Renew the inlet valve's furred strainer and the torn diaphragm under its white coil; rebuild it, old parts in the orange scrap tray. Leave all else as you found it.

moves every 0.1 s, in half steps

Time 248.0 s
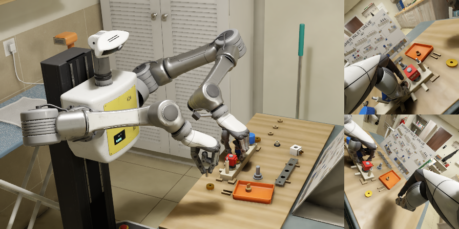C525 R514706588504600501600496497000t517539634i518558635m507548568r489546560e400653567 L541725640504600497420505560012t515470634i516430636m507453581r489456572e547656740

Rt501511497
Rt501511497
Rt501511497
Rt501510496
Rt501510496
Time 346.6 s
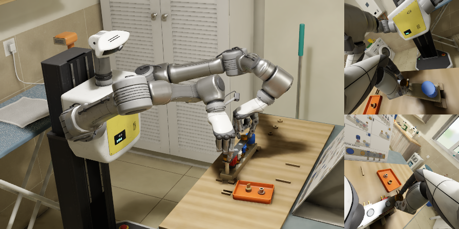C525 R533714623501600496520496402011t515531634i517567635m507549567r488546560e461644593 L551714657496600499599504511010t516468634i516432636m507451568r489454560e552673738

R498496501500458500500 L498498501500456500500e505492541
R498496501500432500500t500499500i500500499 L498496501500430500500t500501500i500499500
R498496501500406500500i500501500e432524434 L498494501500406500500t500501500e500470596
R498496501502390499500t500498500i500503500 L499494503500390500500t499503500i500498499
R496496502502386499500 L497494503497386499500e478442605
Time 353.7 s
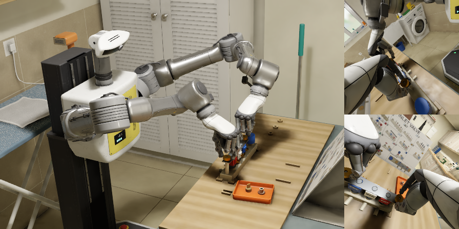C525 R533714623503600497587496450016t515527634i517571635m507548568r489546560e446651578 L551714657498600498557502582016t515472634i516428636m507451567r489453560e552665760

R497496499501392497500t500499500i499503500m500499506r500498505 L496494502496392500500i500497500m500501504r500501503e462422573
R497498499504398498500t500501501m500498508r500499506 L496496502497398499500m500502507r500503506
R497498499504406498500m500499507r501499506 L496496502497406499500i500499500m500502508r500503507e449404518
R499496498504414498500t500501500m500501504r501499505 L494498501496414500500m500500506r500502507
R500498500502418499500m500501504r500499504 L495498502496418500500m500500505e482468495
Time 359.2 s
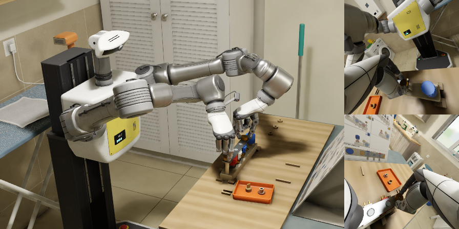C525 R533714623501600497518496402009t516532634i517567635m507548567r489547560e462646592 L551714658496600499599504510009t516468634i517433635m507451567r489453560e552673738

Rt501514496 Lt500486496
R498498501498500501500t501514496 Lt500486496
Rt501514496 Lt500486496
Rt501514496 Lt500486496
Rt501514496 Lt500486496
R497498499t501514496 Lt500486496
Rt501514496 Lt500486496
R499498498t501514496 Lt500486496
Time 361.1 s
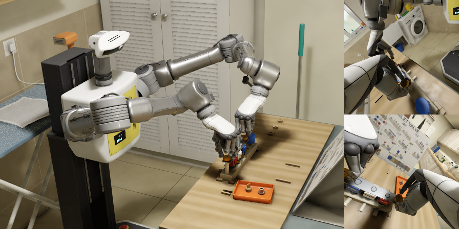C525 R533714623502600497585497448016t515528634i517571635m507548567r489547560e446651578 L551714657498600499558502581016t515472634i517429635m507451567r489453560e552665759

R496496500501392497500e419536444 L499496503496392500500t500501500i500497500m500501502r500501502e463422575
R498496501503400497500 L496496502497400499500m500501506r500502505
R498496501504408498500t500501500i500501500m500499504r500499503 L496496502497408499500m500501506r500501506e452406519
R499498498504414498500i500502500m500499506r500497506 L496496500497416499500i499500500m500500507r500501506
R500498500502416499500t500500501i500502500m500500506r500497507 L494498501497420499500m500500502r500501505e479460496
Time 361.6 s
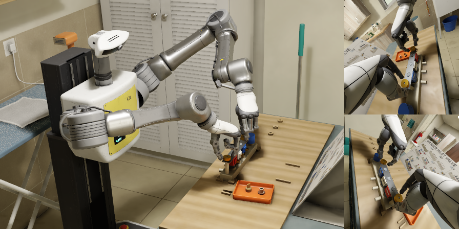C525 R533713623503600500598497522015t515528634i517572635m507547571r489545563e431657569 L551714657500600498485502599017t515472634i517426636m507452574r489455567e541644770

R500500500502414499500m500500503r500498507e512538488 L495500502497416497500m500500502r500502504e504506489
R501496502502410499500i500501500m499498505e537572486 L498498501497408497500m500500502
R499498503503402501500r500500503 L500498500499400498500
R497498503503392501500m500499504 L497498497499394498500m500500502r500500501
R497498503503386501500r500500501 L497498499501388497500m500500502
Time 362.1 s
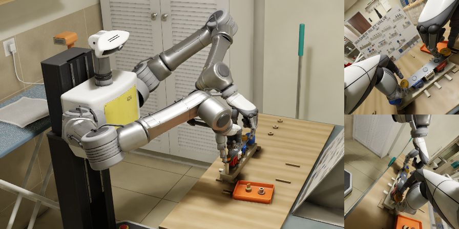C525 R533714623502600503540496591016t515528635i517574635m507545578r489543571e441671567 L551714657502600497412503547017t515472634i516426636m507453577r489457571e540641760

R497498503503386501500m500501502 L498498501501386497500m500500502e468460377
R498500505502390504500 L498498501501390497500m500500502
R498500505499404503500m500501501e595516559 L496498502503406497500m500500502
R498500505499426503500m500501501 L496498502504426498500e469486413
R498498505499450503500 L496498502504450498500e470486437
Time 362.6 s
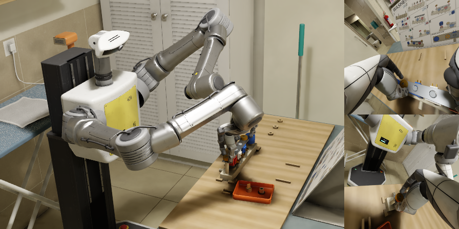C525 R532714623499600505462495592016t515528635i517574635m507547580r489543571e463678578 L551714657503600500405503468017t515472634i516426636m507453580r489457571e533634735

R497500503499470503500 L496498502502470499500
R497498503498486501500
hold
L499498503502500499500
hold
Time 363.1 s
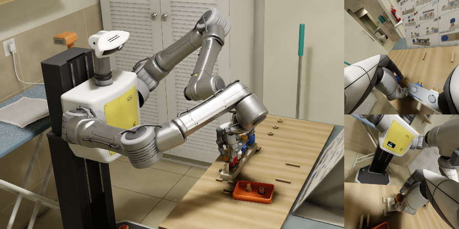C525 R532714623498600504453496588016t515528635i517574635m507547580r489543571e466678581 L551714658504600502408504460017t515472634i516426636m507453580r489457571e530632730

hold
hold
hold
R498500505
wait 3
Rt501504500 Lt500498500i500503500
R498498501500502500500t501506500i499497501 L498498501500502500500t501495500i500505500
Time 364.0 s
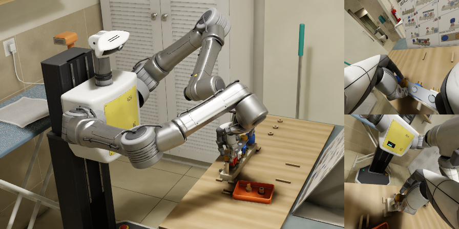C525 R532714623498600504453496588016t515528635i517574635m507547580r489543571e466678581 L551714658504600502408504460017t515472634i516426636m507453580r489457571e530632730

R498498501500504500500t501506500e501494502 L498498501500504500500i500506500
R499498503500506500500t500501499i500496500 L499498503500506500500t500501500i500506500
R497496503500508500500i501493499 L499498503500510500500t500501500i501506500
R497498503500512500500i501493499 L499498503500514500500t501495499i501504499
R498498501500522500500t500502500i500499500 L497498503500522500500t501490498i501508497m500500497r500500497
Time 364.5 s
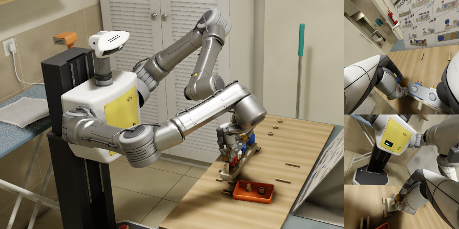C525 R532714623498600504459496591012t515529634i517568636m507547580r489543571e465677580 L551714657504600502406504467012t515471634i517432636m507453580r489457571e531633732

R498498501500532500500t501508498i500496498m500500499r500500499 L496498502498530501500t501492498i501506497e512502527
R498498501500546500500t501514497i501490497m500500496r500500497 L499498503498546501500t501493499i501507498m500500496r500500497
R499498503499560498500t501516496i502486496 L499498503500560500500t500492498i501508498m500500497r500500497
R499498503499574498500t501514496m500500496r500500497e433486462 L500498504499572498500t500494499i501506499m500500497r500500497
R498498501502582499500t501514496i502487496m500500497r500500497 L499498503498580501500t500492498i501507498m500500497r500500497e531528585
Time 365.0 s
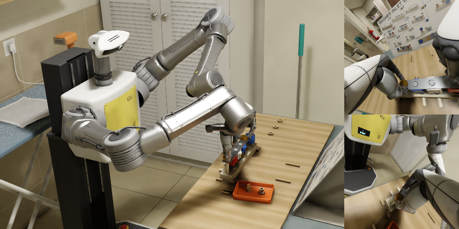C525 R532714623500600503503497600009t516532634i517567635m507547576r489543568e453675573 L551714657504600501401504510010t515469634i517433635m507453575r489457566e535634744

R498498501502586499500t501514496m500500497r500500497 L500500504498586501500t500491497i501509497m500500497r500499497
R500498500501586497500t501514496m500500497r500500497 L500498504498586501500t500489497i501510497m500500497r500499497e528536588
R500498500499586498500t501514496m500500497r500501497 L500498504498586501500t501488497i502511497m500500497r500499497
R498498501499586498500t501514496m500500497r500501497 L500498504498586501500t501487497i502513496m500500497
R498498501501586497500t501514496m500500497 L502500504498586501500t500487497m500500497r500499498e510528557
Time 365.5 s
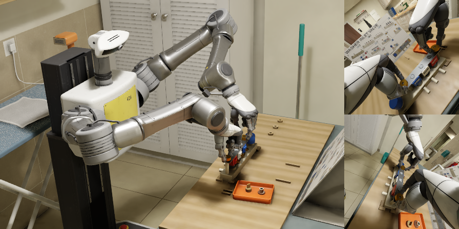C525 R533714623501600502571497571009t516532634i517567635m507547571r489544563e436666567 L551714657503600498435503576009t516468634i517433635m507453570r489455562e541642765

R498498501500586496500t501514496m500500497r500501498 L501500502498586501500t500488497m500499498
R498498501499584498500t501514496m500501497 L503498501499584503500t500488497r500498499
R498498501499582498500t501514496r500501499 L503498503499582503500t500488497m500499499e522542510
R500498500499584498500t501514496r500502499 L504500500498582501500t500488497
R501498502499584498500t501513497e537482521 L503500501498584501500t500487497
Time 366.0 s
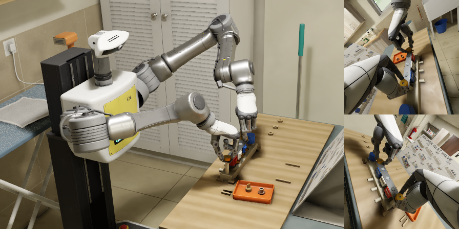C525 R533714623503600501600497504009t516533634i517568635m507548568r489546561e433659569 L551714657501600497503503600009t516468634i517433635m507451568r489453560e544650771

R499498503497586499500t501513497 L501500502499586503500t500488497
R498498501498586501500t501513497i502486496 L499500503502588504500t500488496
R498498501498586501500t501513496 L498500501501588502500t500488496
R498498501498586501500t501513496e573468553 L498500501501586502500t500488497i502513496e523554418
R498498501496586502500t501513496 L498500501501586502500t500488497i502514496
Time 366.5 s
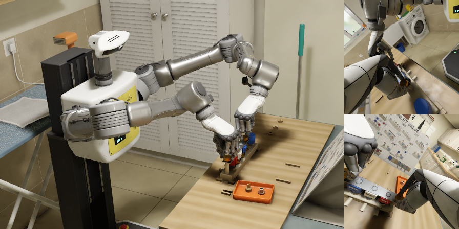C525 R533714623504600499575497434009t516533634i517567635m507548568r489547560e447653578 L551714657498600497571504570009t516467634i517433635m507451568r489453560e552667759

R498498501496584502500t501513496 L498500501503586501500t500488497
R498498501496576502500t501514496 L497500499503576501500t500488496e500524404
R496498502496564502500t501514496 L497500499503564501500t500488496
R496498502499546503500t501514496e535484541 L496498500503546501500t500488497
R496498502499528503500t501514496e521480532 L498500501503530501500t499488497
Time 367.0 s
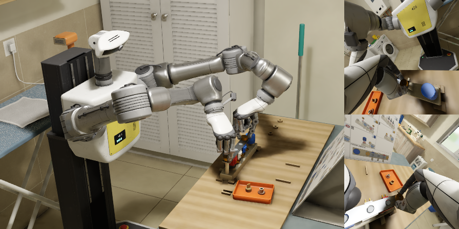C525 R533714623502600497524496403009t516532634i517567635m507548567r489547560e461648590 L551714658496600498598505517009t516467634i516433635m507451567r489453560e553673740

R498498501498514501500t501514496 L497498499502514499500t499488497
Rt501514496 Lt499488497
R497498499t501514496 L498500501502502499500t499488496
Rt501514496 Lt499488496
Rt501514496 Lt499488496
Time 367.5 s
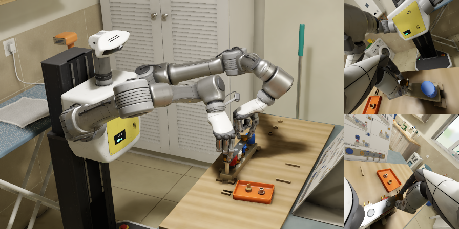C525 R533714623501600496518496402009t515532634i517567635m507548567r489547560e462646593 L551714658496600499599504510009t516467634i516433635m507451567r489453560e552673738

Rt501512497i501490497 Lt499491498i502511497
R498498501500496500500t500504499i500496499 L498498501500496500500t500496499i501504499
R498496501500490500500t500499500i500501500 L497498499500488500500t500501500i500499500
R497496499500468500500 L498498501499468498500
R497496499500444500500i500501500 L498496501499444498500t500501500e505488557
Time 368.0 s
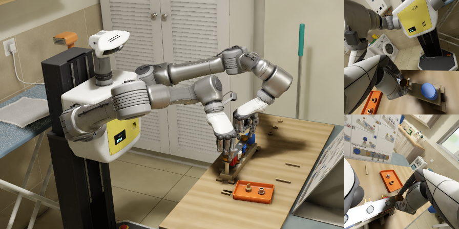C525 R533714623501600496533496406013t515529634i517568635m507548567r489547560e460646591 L551714657496600499597504525012t515469634i516430636m507451567r489453560e553672741

R498496501500418500500t500500499i500501500e439518441 L498494501500418500500t500501500i500500499
R496496502502398499500t500499500i500503500 L496494502500398500500t500503500i500498500
R496496500502388499500t500498500i500503500 L497494503497388499500t500503500i500497500e486452609
R497496499502386499500i500503500m500500501 L496494502497386499500
R497496499502392499500t500499500i500502500m500499506r500498505e422538447 L498494501496392500500i500498500m500501505r500502504e463422571
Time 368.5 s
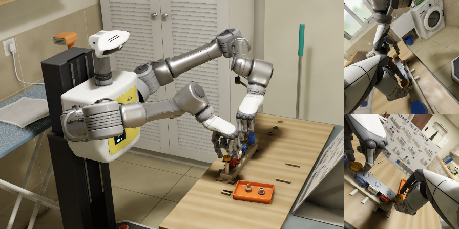C525 R533714623502600498591497459017t515527634i517572635m507548568r489547560e441653574 L551714657499600499547502588017t515472634i516427636m507451567r489453560e550661764

R497496499503402497500m500498508 L496496502496402500500m500501506r500503507
R498496501503410497500t500501500m500498508r500499506 L496498502496410500500m500500506r500503507e452408519
R500498500504414498500i499501500m499500505r500499506 L495498502497416499500m500500503r500501506
R500498500502416499500m499501504r500499505 L495498502497418499500m500500502r500500504e480464494
R500498500502414499500m500500502r500499504e513538490 L496498502497414499500m499500502e507508486
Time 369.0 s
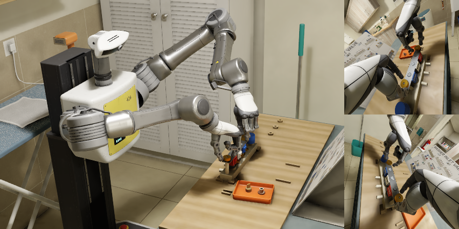C525 R532714623503600500590497544016t515528634i516574636m507547578r489544570e431658569 L551714658500600497463503593017t515472634i517426636m507452575r489456570e540643770

R501496502502408499500m500500502r500499502e539576485 L498498501497408499500m499500502
R501498502503400501500 L497498499499400498500m500500502r500500501
R498500501503394501500m500501501 L497498499501394497500m500500502
R495498502503388501500 L497498499501388497500m500500502
R495498504501384502500 L498498501501386497500m500500502e467460375
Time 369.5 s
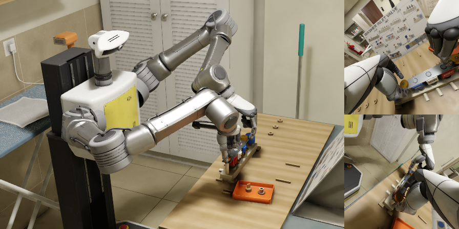C525 R532714623502600503520496598016t515528634i516574636m507547580r489543571e446674569 L551714657502600498404503527017t515472634i517426636m507453578r489456571e540639754

R498498505502390504500 L498500501503392497500m500500502
R500500504502406504500e596512560 L496498502504406498500m500500502
R500500504499428503500 L495498502504428498500e468486416
R498498505498452501500 L497498503504452498500e470484441
R496498506498472501500 L497498503504472498500
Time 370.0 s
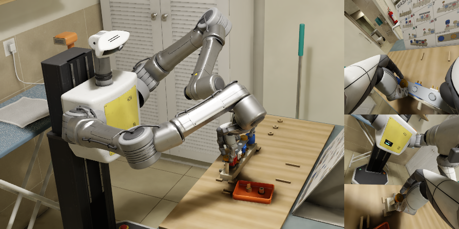C525 R532714623499600504456496590016t515528634i516574636m507547580r489543571e465678580 L551714658503600501407504463017t515472634i517426636m507453580r489456571e531633732

L496500502502488499500
R499498503498496501500 L498498501
hold
R499498503
Rt500503500i500497500 Lt500499501i499504500
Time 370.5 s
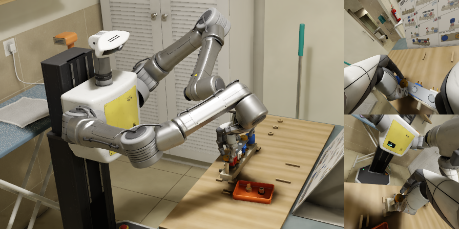C525 R532714623498600504453496588016t515528634i516574636m507547580r489543571e466678581 L551714657504600502408504460017t515472634i517426636m507453580r489456571e530632730

R498498501500502500500t501505500i500494500 Lt501496501i500506500
Rt501505500 L499498503500502500500i500506499
R499498503500504500500t500499500i501494500 L499498503500504500500t501494500i501507500
R499500503500506500500t500502499i500496499 L499498503500508500500t500497499i500503499
R499500503500510500500t501509498i501492498m500500499r500500498 L499498503500510500500t501492498i501507498m500500499r500500499
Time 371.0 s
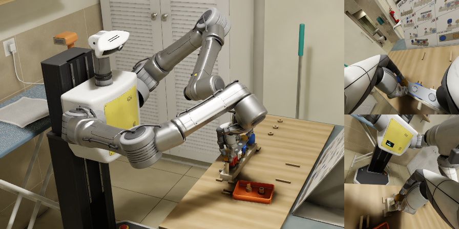C525 R532714623498600504456496590012t515530634i516569636m507547580r489543571e466678581 L551714658504600502407504464012t515470635i516431636m507453580r489456571e530632731

R498498501500516500500t502515496i502488496m500500496r500500497 L499500503500516500500t501487496i502512496m500500496r500500497
R498498501500524500500t501516496i502487496r500500497e484494488 L498498501500524500500t501484495i502514495
R499498503500536500500t501516496i502486496m500500497r500500497 L498498501498536501500t501484496m500500497r500500497
R497498503500550500500t501515496m500500497r500500497 L499498503498550501500t501487496i502512496m500500497r500500497
R496498502500564500500t501515496m500500497r500500497 L499498503500564500500t500491498i501508498m500500497r500500497e524514566
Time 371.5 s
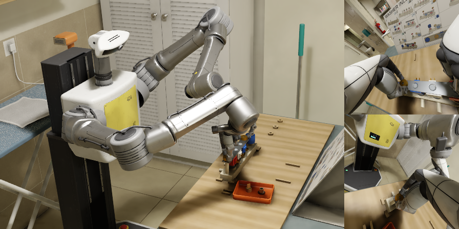C525 R532714623499600504486496599009t515532634i517567635m507547575r489543566e459677576 L551714657503600501400504495009t515468634i517433635m507452575r489456567e533633738

R498498501500576500500t501515496m500500497r500500497e431482462 L499498503499576498500t500490498m500500497r500500497
R498498501500584500500t501515496m500500497r500501497 L499498503497582499500t501488497i502510497m500500497r500499497
R499498503501586497500t501515496m500500497r500501497 L500498504498584501500t501487497i502511497m500500497r500499497
R498498501501586497500t501515496m500500497 L502498504498586501500t501486496i502513496m500500497r500499497e525538587
R498498501501586497500t501515496m500500497r500501498 L502498504498588501500t501485496i502514496m500500497
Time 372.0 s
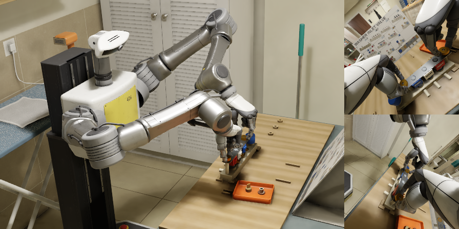C525 R533714623501600503557497582009t516532634i517567635m507548570r489544562e441670568 L551714657504600498422504563009t515468634i517433635m507452570r489455562e540640759

R498498501499586498500t501515496m500501498e443450494 L502498504498586501500t501485496m500499497r500499498
R498498501499586498500t501515496m500501498r500501499 L502498504499586503500t501485496
R498498501501586497500t501515496r499502499 L502498504499584503500t501485496r500499499
R498498501501584497500t501515496 L503500501498582501500t501486496
R499498503498582496500t501514496 L503500501498582501500t501486496e525546507
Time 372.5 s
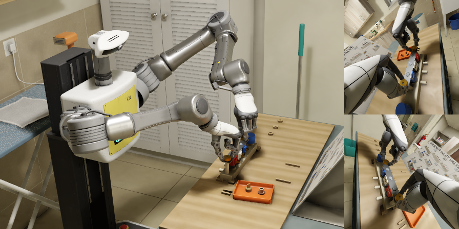C525 R533714623503600502596497528009t516533634i517568636m507549568r489547560e431660568 L551714657501600497479503598009t516468634i517433635m507451568r489454560e542645770

R499500503497584499500t501514496 L503500501498582501500t501486496
R501500502499586498500t501514496 L501500502499586503500t501485496
R500500500499586498500t501514496 L500498500501586502500t501486496
R498498501497586499500t501514496e564472542 L498500501502586504500t501486496
R498498501498586501500t501514496 L498500501502588504500t501486496
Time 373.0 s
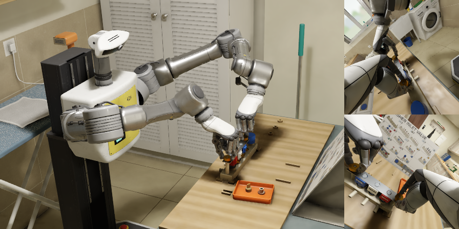C525 R533714623504600499586496449009t516533634i517568636m507549567r488547560e442656573 L551714657499600497557503582009t516467634i517433636m507451567r489454560e551662765

R498498501496586502500t501514496 L498500501501588502500t501486496e520552415
R498498501496586502500t501514496 L497500499501586502500t501487496
R498498501496584502500t501514496 L497498499503582501500t501487496
R498498501498574501500t501514496e562482556 L497500499503572501500t501486496e498522409
R498498501498558501500t501514496 L497500499503558501500t501487496
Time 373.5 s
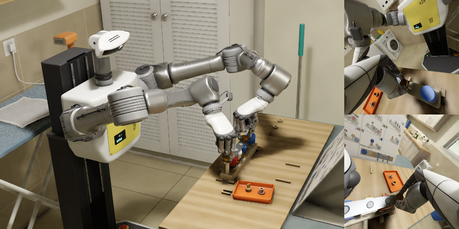C525 R533714623502600497538497407009t516533634i517567636m507549567r488547560e458649587 L551714657496600498595504531009t516467634i517432636m507451567r489454560e553672745

R498498501496540502500t501514496e532484538 L496498500503542501500t501487496
R498498501498524501500t501514496 L496500502503526501500t501487496
R497498499498512501500t501514496e509490516 L496498502502512499500t501486496
Rt502515496 Lt501486496
R498498501t502515496 Lt501486496
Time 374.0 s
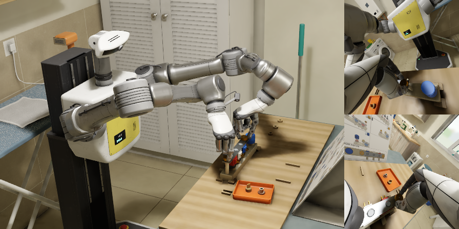C525 R532714623501600496518496402010t515532634i517567635m507549567r488547560e462646593 L551714658496600499599504510009t516467634i517432636m507451567r489454560e552673738

Lt501487496
Lt501487496
Lt501486496
L497498499t501486496
Lt501486496
Lt501486496
Lt501486496
Lt501486496
Rt502514496i502489496 Lt501488497i502513496
R498498501500498500500t501506499i501495499 L497498499500498500500t501494499i501506499
R498498501500494500500t500499500i499500500 L497498499500492500500t500501500i500499500
R497496499500482500500i499500500 L497498499500472500500
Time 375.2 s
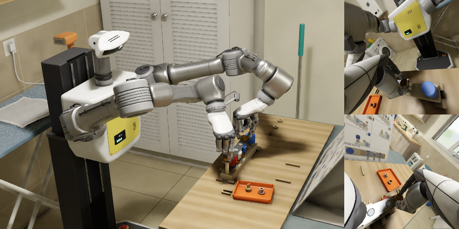C525 R533714623501600496520496402011t515531634i517568636m507549567r488547560e462646592 L551714657496600499599504513011t515468634i517432636m507451567r489454560e552673738

R497496499500468500500t500499500i500500499 L498496501500448500500e506490550
R498496501500452500500i500501500 L499496503499426498500t500500499i500499500
R498496501502440499500t500499500i500502500 L497494503499410498500t500501500i500499500e499468592
R497496499502434499500t500497499i500505500 L497494503498400501500t500504500i500496500
R497496499502434499500i500503500 L496494502498398501500i500497500e481448591
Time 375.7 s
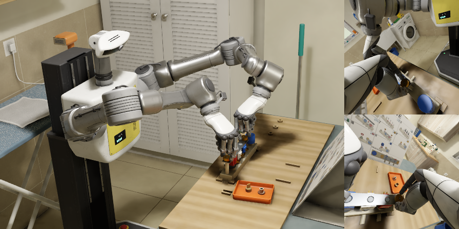C525 R533714623502600497554496416015t515528635i516570635m507549567r488547560e453649583 L551714657497600499577503564014t515470634i517430636m507451567r489454560e552666758

R498496501501436497500i500503500m500499503r500499502 L496496502497400499500t500502500m500501504r500501504
R498498501501436497500t500501500m500499506r501497506e449522459 L498496501497400499500i499499500m500502507r500501506e462420558
R496498500502438499500m500499506r501497507 L496498502497404499500m500501509r500501506
R497498499502440499500m499500507r500498507 L495496502497410499500m500500507r500501506
R498498501502442499500m499500506r500499505 L495496502497414499500m499500505r500501505
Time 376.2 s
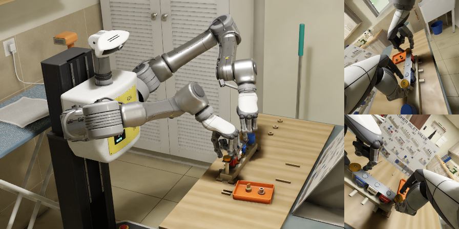C525 R533714623503600498592496462017t515527634i516574635m507547575r489544568e440654574 L551714657500600498493502600017t515473634i516426636m507453577r489455567e543647770

R498498501502442499500m500500505 L496498500497412497500r500501504
R498498501502440499500r500500502 L498500501497408497500m500500502
R500498500502438499500m500500502 L498500501499404498500e492478447
R500498500502436499500e475508489 L498498501499400498500
R497498499502434499500 L497498499501398497500
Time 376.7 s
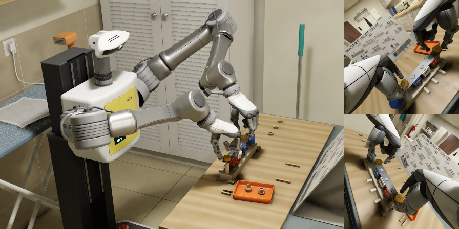C525 R533714623503600500599497514017t515527634i517574635m507547580r489543571e432657569 L551714657501600498422503563017t515473634i516426636m507453580r489456571e539640762

R498498501502434499500 L497498499501398497500
R498500501502442499500 L497500499501410497500e470468397
R499500503502452499500 L498500501501424497500
R499498503502466499500 L499498503503446497500
R500498504502478499500 L500498504504466498500
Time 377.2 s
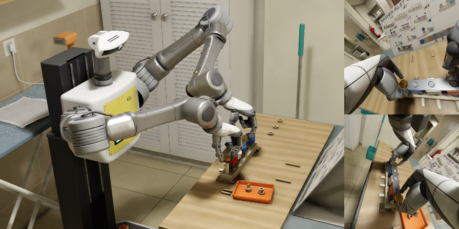C525 R533714623503600502581496558017t515527634i517574635m507547580r489543571e432661568 L551714657504600499400503496017t515473634i516426636m507453580r489456571e533633741

L500498504502484499500
L499500503
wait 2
L499498503
hold
L500498504
